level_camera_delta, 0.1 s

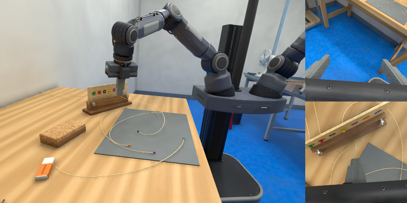R -118 188 665, -10 98 17, 87 0 49, 0. L 650 139 627, -69 60 -39, -55 -10 83, 110. Camera 1077, 2 31 95, 100 -7 0

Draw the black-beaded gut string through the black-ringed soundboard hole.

R478498493501484500500 L500500500500500500500
